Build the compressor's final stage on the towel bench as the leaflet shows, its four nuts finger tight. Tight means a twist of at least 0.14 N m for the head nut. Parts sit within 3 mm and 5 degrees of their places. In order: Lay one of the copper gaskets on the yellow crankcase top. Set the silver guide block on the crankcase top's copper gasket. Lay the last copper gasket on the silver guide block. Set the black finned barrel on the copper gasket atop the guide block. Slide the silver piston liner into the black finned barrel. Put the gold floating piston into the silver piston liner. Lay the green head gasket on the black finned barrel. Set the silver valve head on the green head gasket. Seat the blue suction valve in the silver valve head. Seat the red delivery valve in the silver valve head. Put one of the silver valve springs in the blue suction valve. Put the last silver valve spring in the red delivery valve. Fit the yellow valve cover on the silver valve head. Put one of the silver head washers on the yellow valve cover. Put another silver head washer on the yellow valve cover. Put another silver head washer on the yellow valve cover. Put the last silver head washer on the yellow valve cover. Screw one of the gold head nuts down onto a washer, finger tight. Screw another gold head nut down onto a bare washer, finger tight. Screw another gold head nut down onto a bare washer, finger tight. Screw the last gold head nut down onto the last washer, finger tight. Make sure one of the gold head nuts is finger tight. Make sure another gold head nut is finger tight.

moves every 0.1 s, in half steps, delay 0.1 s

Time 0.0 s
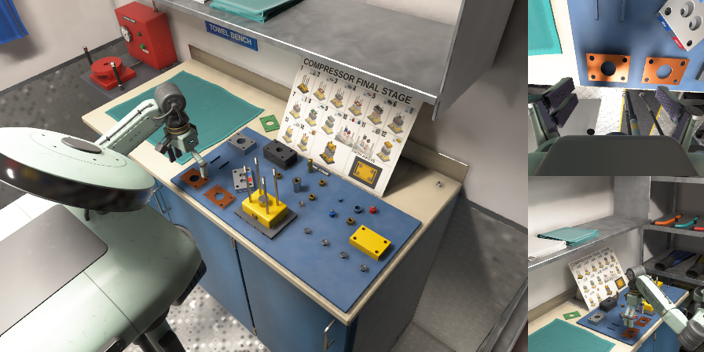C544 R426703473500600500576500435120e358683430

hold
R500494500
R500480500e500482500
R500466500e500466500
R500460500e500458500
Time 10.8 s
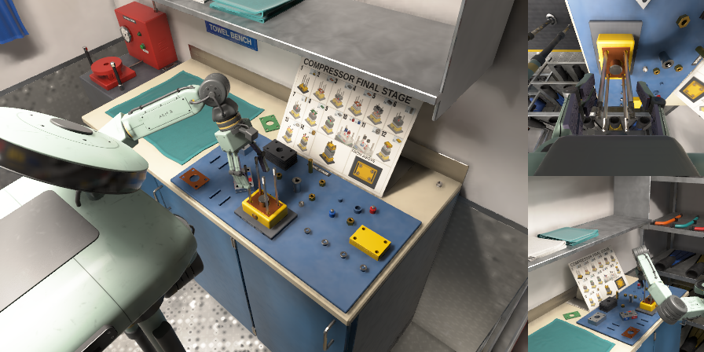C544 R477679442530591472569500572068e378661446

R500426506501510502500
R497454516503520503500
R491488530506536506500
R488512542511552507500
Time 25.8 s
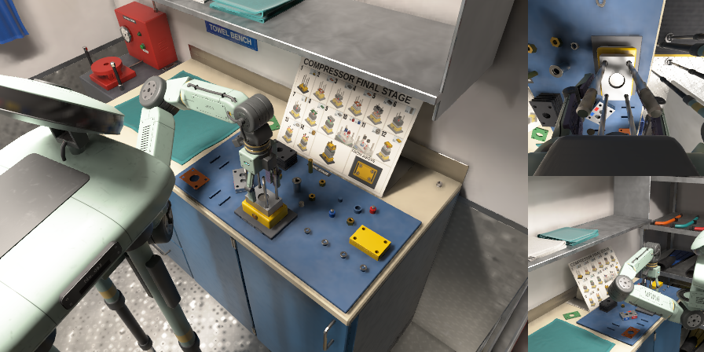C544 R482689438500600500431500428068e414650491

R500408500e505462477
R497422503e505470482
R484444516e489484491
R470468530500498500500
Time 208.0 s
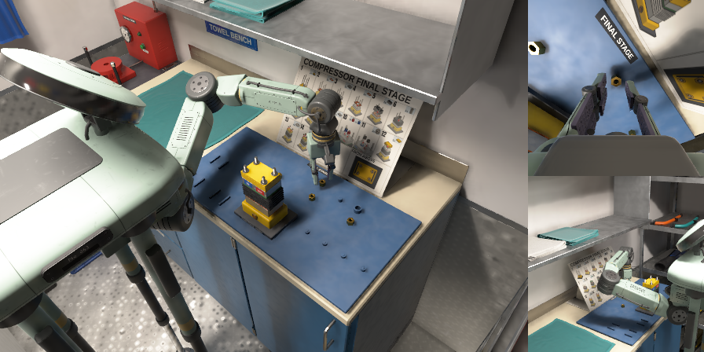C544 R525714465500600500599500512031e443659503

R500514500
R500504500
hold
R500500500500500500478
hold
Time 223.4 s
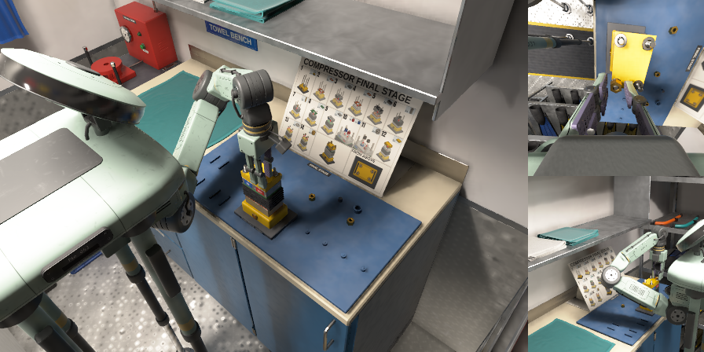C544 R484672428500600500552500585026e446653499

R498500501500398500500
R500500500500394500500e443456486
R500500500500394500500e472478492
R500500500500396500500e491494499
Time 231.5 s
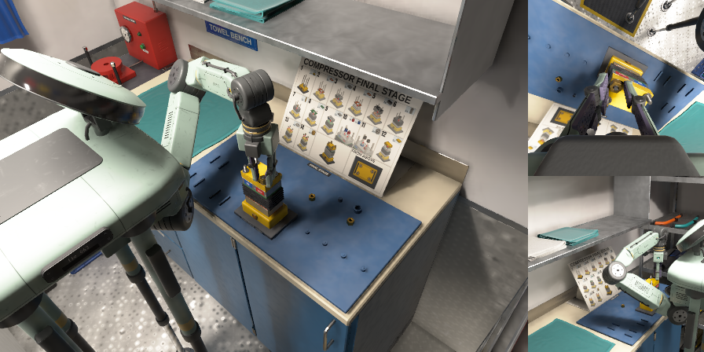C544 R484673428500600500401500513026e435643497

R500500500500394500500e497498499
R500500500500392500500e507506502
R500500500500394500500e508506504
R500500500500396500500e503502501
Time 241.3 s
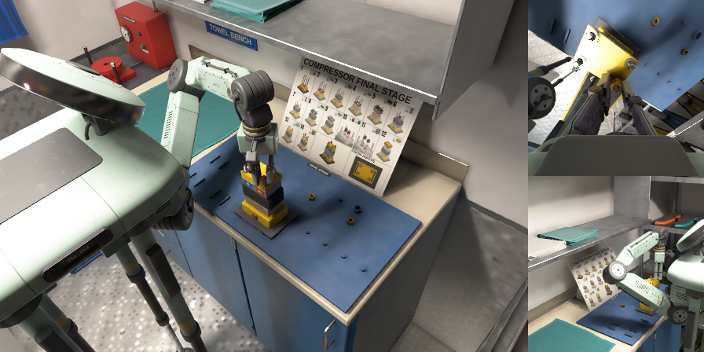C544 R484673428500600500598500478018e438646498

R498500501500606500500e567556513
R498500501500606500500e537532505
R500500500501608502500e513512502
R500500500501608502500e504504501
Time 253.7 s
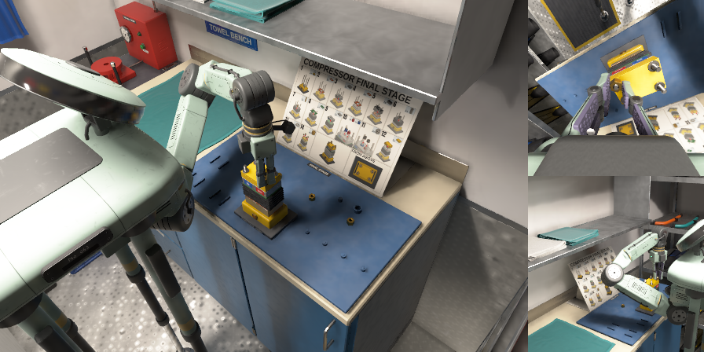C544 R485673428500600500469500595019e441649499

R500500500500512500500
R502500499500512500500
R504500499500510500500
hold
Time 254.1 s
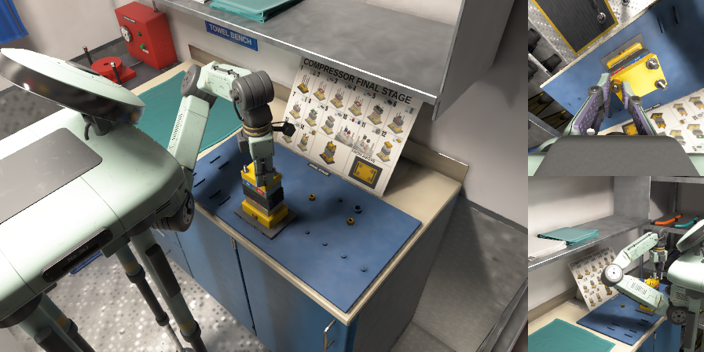C544 R484673429500600501477499597018e443650499

hold
R504500499499502498500
hold
hold
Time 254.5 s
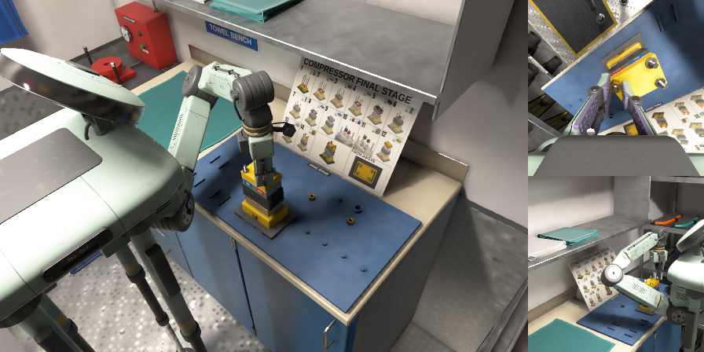C544 R484673429499600501479499598018e443650499

R502500499500500500500
hold
hold
hold
R500500500
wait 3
R500500500500500500515
R500500500500500500508
hold
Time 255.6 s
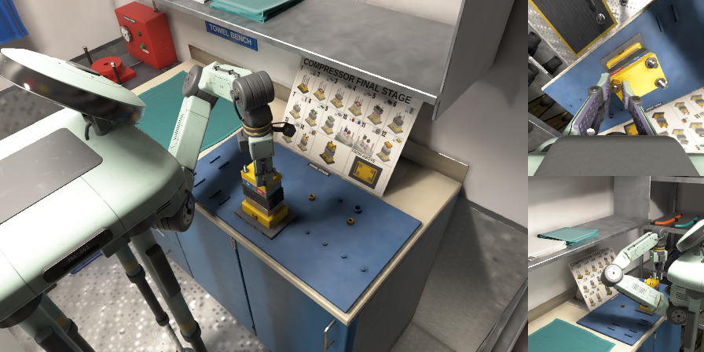C544 R484673429499600501479499598024e443650499

hold
hold
hold
R502478499
R507458502499494498500
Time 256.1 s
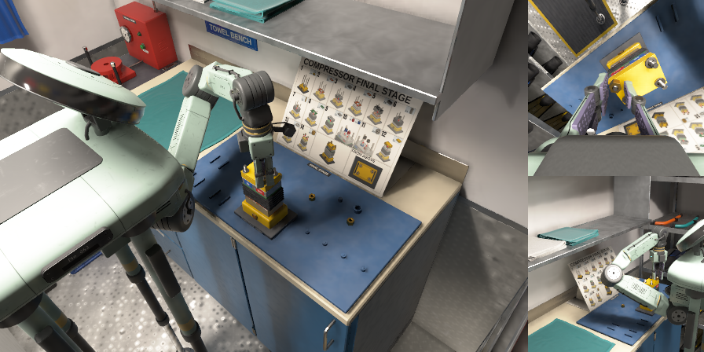C544 R484671429499600501479499598026e444650498

R518462511499478498500e486474490
R531478524500460500500e474472491
R540492534500444500500e468472491
R545500536500436500500e467474489
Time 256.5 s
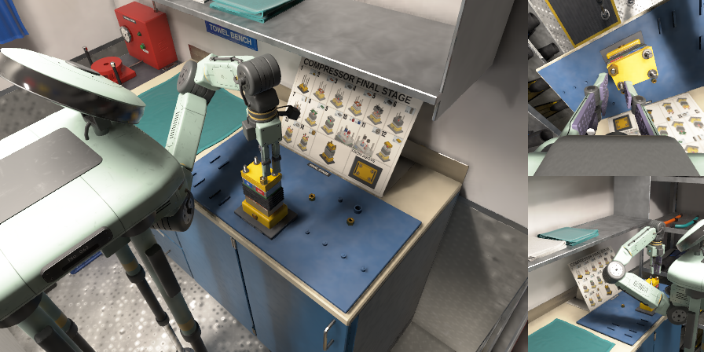C544 R490666433500600500453500588026e439644496

R542508535500432500500e484488495
R540514534499432498504e496500501
R536522529501434497500e506510506
R532526523502434499500e506510505
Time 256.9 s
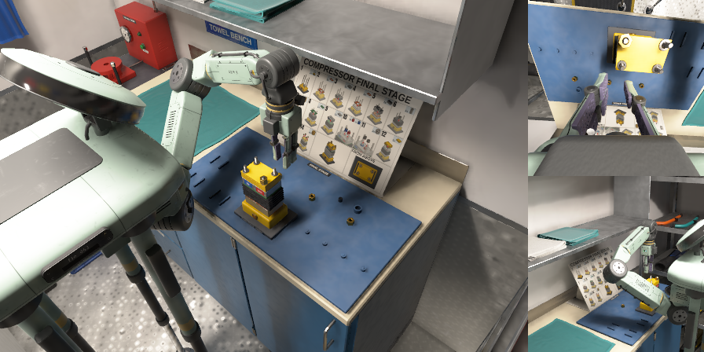C544 R499669440500600500415500553030e438643496

R529534520500432500500e496502501
R527538519499434498500e500510506
R524542516501434497500e503514510
R523546514502434499500e510522512
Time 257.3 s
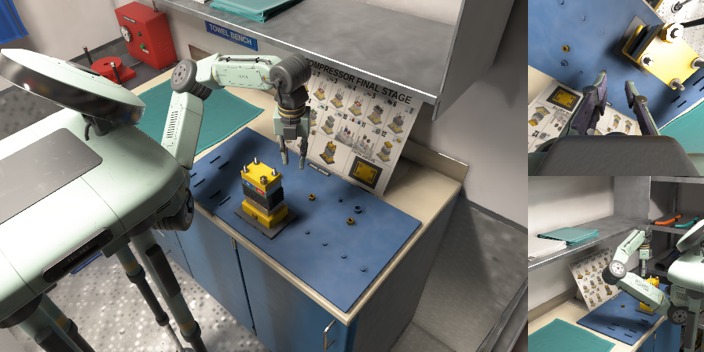C544 R505677445500600500400500505030e438645497

R521546512500432500500e505518511
R518546511499434498500e508524512
R519548513499434498500e502516508
R521550512500434500500e504516507
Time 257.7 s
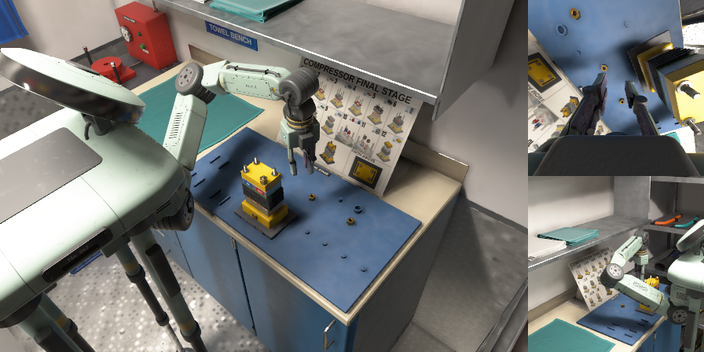C544 R510687447500600500411500455030e440649499

R518548511500434500500e509520508
R520550511500432500500e506516506
R518548511500434500500e509524510
R516544510501438497500e509522508
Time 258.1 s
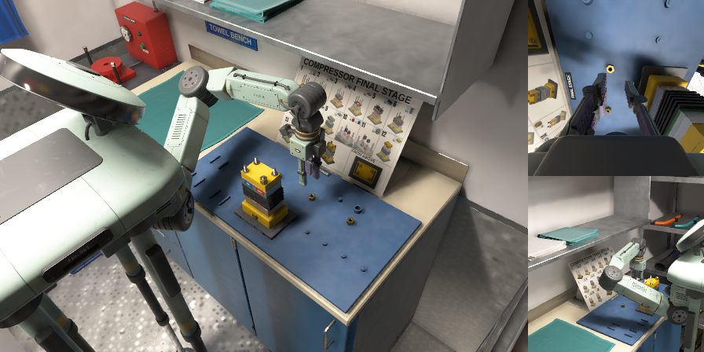C544 R514698450499600500445499417030e442654501

R515538508501448497500
R510526505500464500500e506512505
R505512503500482500500e506512505
Re501506504
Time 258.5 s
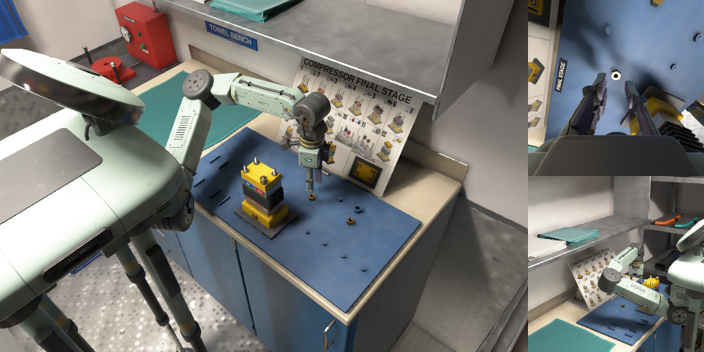C544 R516705451500600500471500404030e443656502

hold
R500500500500500500500
hold
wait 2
R499514498500514500500
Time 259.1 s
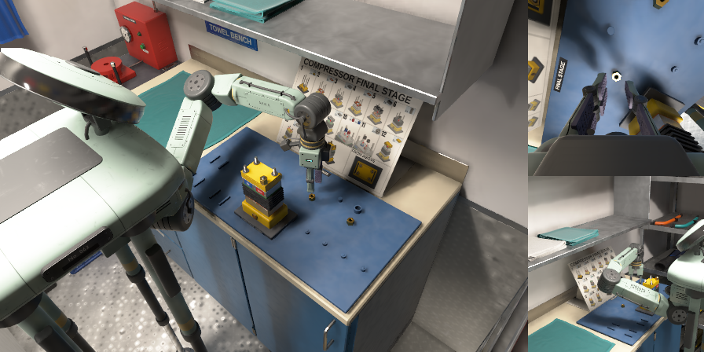C544 R516705451500600500471500404030e443657502

R497528499500528500500
R498540501500526500500
R500546500500518500500
R499540498500510500500
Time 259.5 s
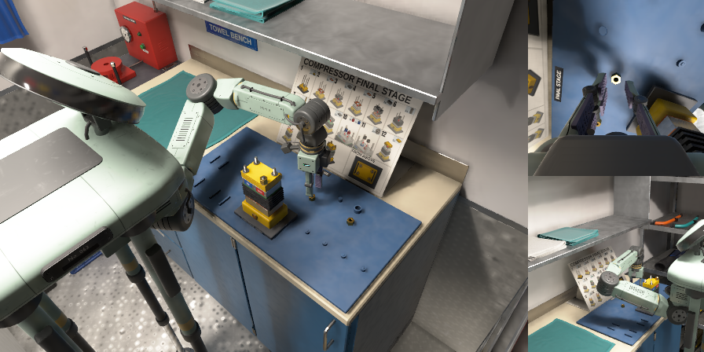C544 R516711451500600500456500410030e444663504

R500528500e499508503
R500516500
R500504500
hold
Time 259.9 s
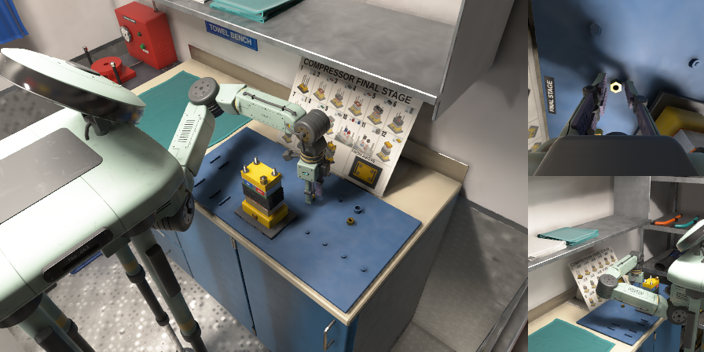C544 R516717451500600500453500412030e444664505

R500500500500500500479
hold
R500500500
hold
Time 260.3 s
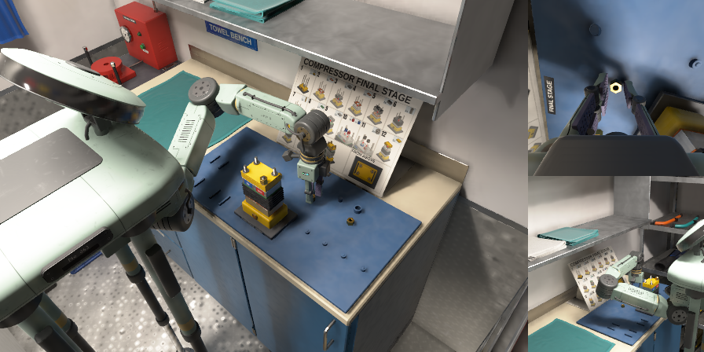C544 R516717451500600500453500412019e444664505

hold
hold
hold
hold
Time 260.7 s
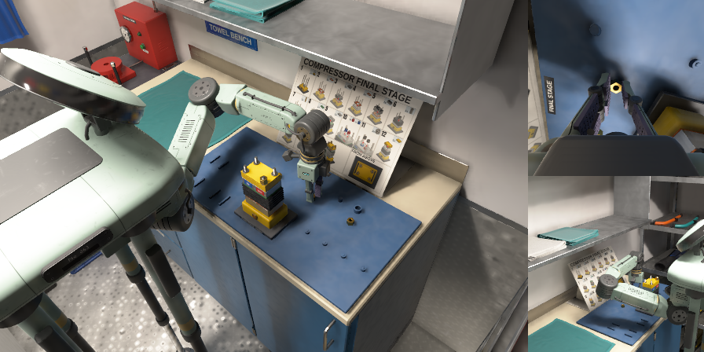C544 R516717451500600500453500412018e444664505

R498470501500496500500
R492440500500488500500
R480420502500468500500e472452490
R469410501500448500500e459436483
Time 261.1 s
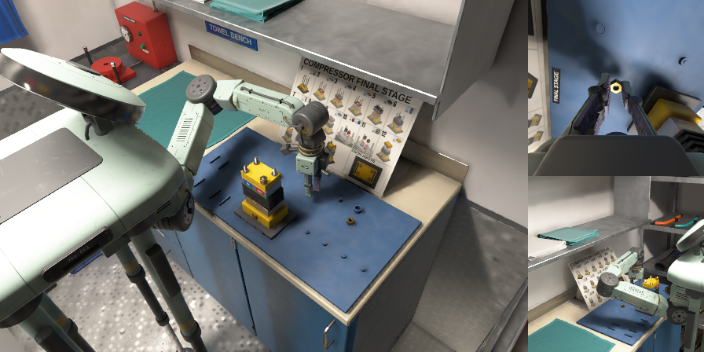C544 R514706451500600500464500407018e441658503

R462408499500438500500e462452487
R458412500498434501500e467468489
R459418502499432503500e462462487
R456420501499432503500e469468489
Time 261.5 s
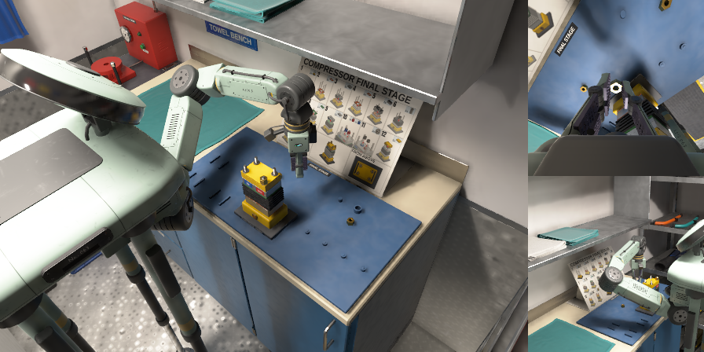C544 R505686451501600500513500401018e433649500

R455424497501432502500e467470487
R455432497500432500500e469476489
R450440493500432500500e465476488
R446448489499432503500e465482490
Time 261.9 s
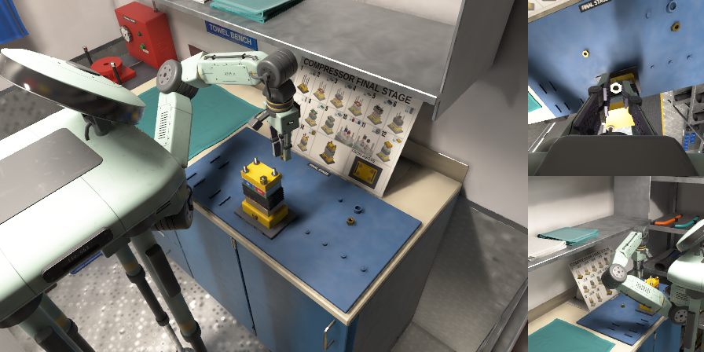C544 R495671450501600500561499420018e425643498

R443462486499434503500e469492495
R442472482499434503500e460490494
R435484479501432502500e454490493
R434492477500436500500e451494492
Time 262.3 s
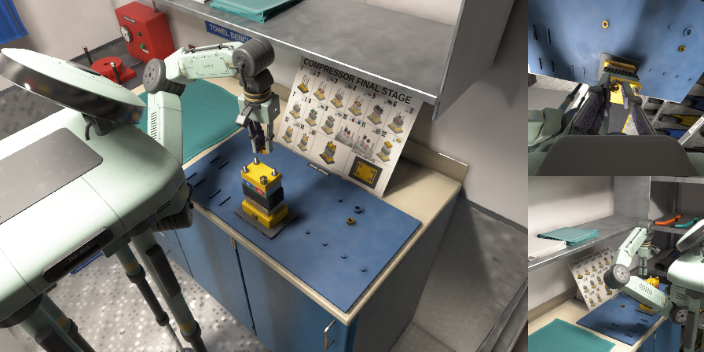C544 R482664446501600500592500460018e416640496

R445500479498448501500e451494490
R459504483499462503500e467498494
R479504492499480503500e487502500
Re499504503
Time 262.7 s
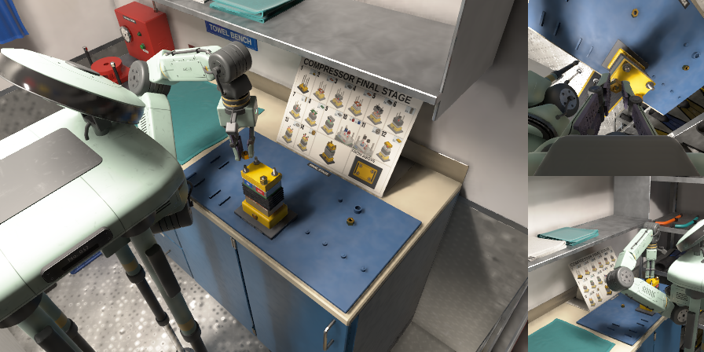C544 R473664443500600500599500488018e408640495

R500500500500498500500
hold
hold
hold
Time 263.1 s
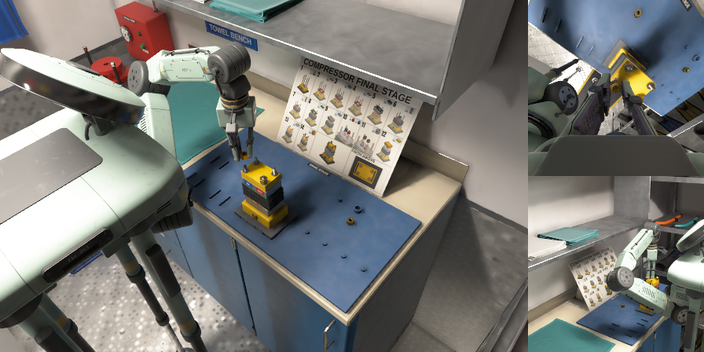C544 R473664443500600500599500489018e408640495

hold
hold
R499510490
R498518480e518508509
R499518484e526518515
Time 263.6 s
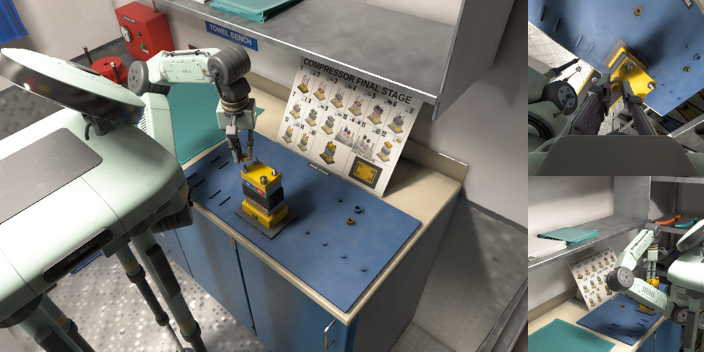C544 R472666441500600501599500489018e410641495

R500516494e521520514
R500514500498500501500
R500510500
R500506500
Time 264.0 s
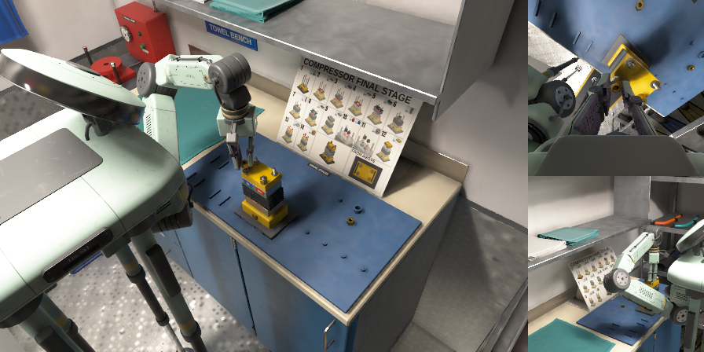C544 R472670440500600500599500489018e413644498

hold
hold
R500504500
R500508500
R500510500
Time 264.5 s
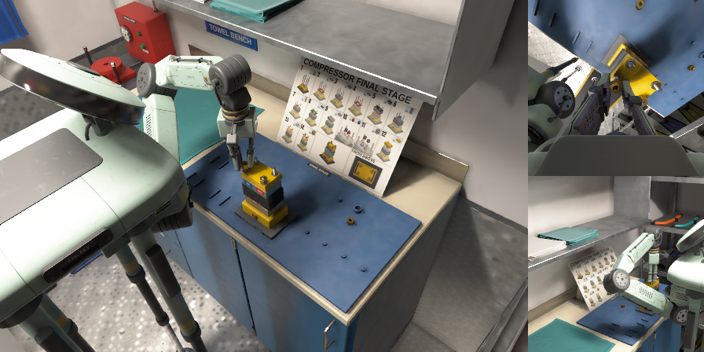C544 R472670440500600500599500489018e412644498

R500510500500508500500
R500506500500546500500
R500502500500584500500
R500502500500600500500e569550527
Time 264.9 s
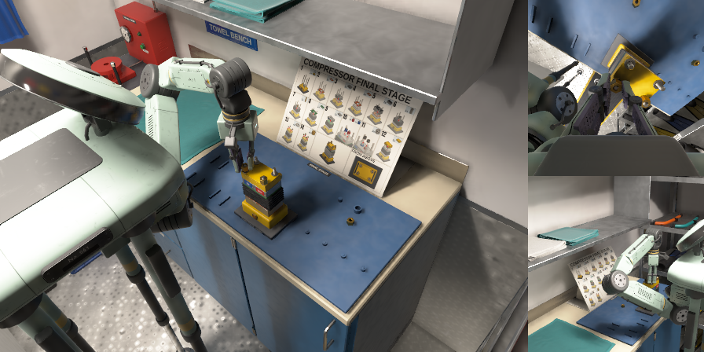C544 R472672440500600500594500466018e420650502

R500502500500606500500e553538517
R500502500500606500500e528520508
R500502500500606500500e509508503
R500502500500608500500e501502502
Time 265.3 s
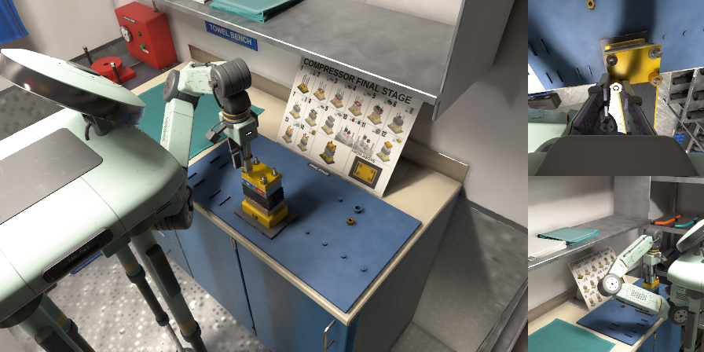C544 R472672440500600500542500409018e427655504

R498502501500606500500e498500501
R498502501500604500500e498502501
R498502501500604500500e498502501
R498502501500604500500e498500501
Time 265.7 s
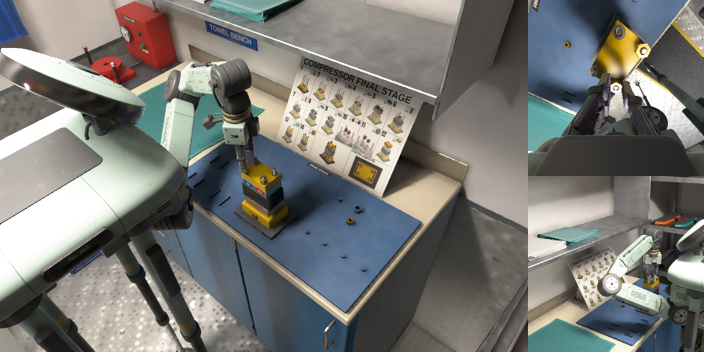C544 R472672440500600500464500407018e427655504

R499502503500608500500e498500501
R499502503500606500500e498502501
R499502503500606500500e498502501
R501502502500604500500e498500501
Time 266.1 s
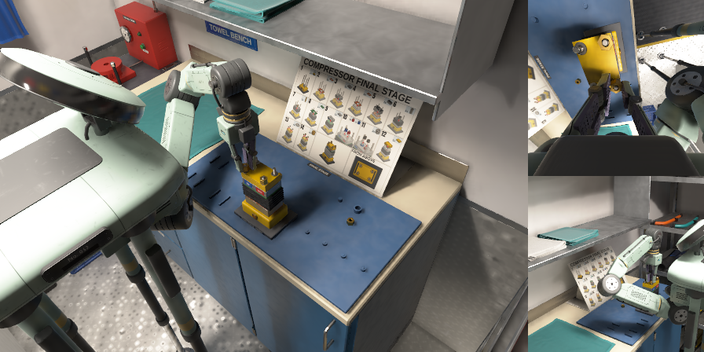C544 R472672440500600500408500462018e427655504

R501502502500604500500e498500501
R501502502500606500500e498502501
R501502502500606500500e498502501
R501502502500604500500e498500501
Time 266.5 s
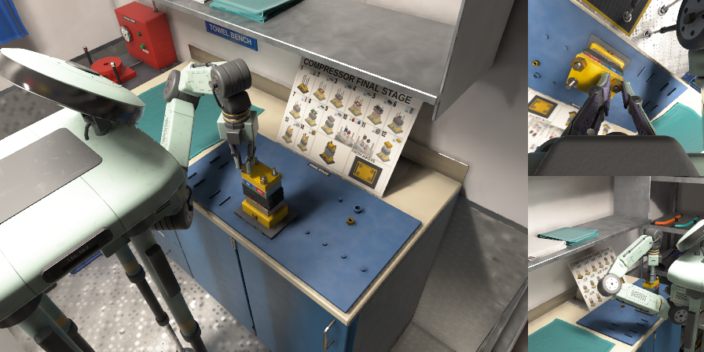C544 R472672440500600500408500540018e427655504

R501502502500602500500e501502502
R501502502500604500500e501502502
R501502502500606500500e498502501
R501502502500606500500e498502501
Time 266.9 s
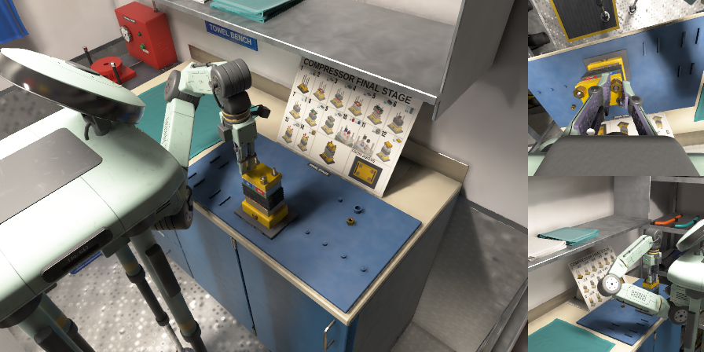C544 R472672440500600500464500593018e427655504

R501502502500606500500e498502501
R501502502499606498500e499504503
R503502501500600500500e501502502
R503502501500558500500e500500500
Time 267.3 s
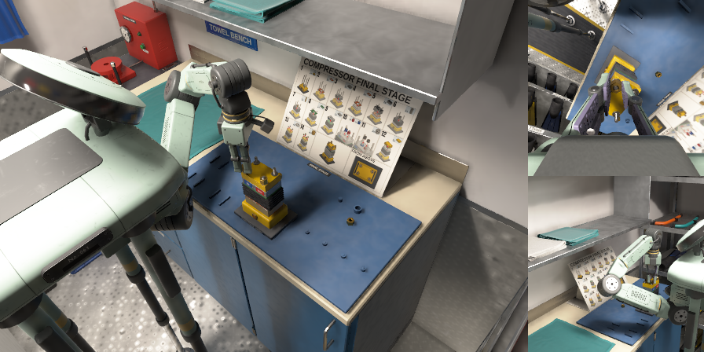C544 R472672440500600500542500591018e428655504

R502502499500520500514
R500502500500504500508
hold
hold
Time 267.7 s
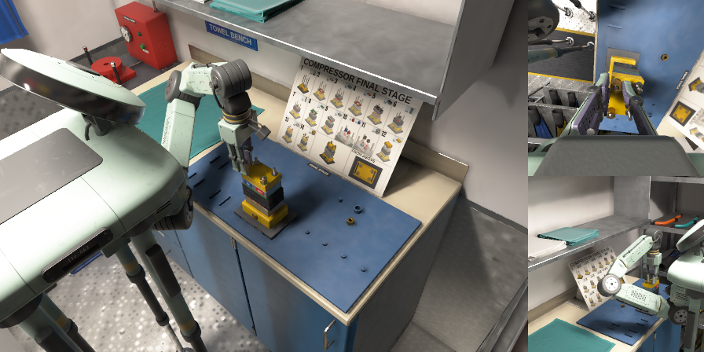C544 R472672440500600500557500582028e428656504

R500500500500492500500
R502500499500454500500e457470488
R500500500500414500500e421444474
R498498501500396500500e409436463
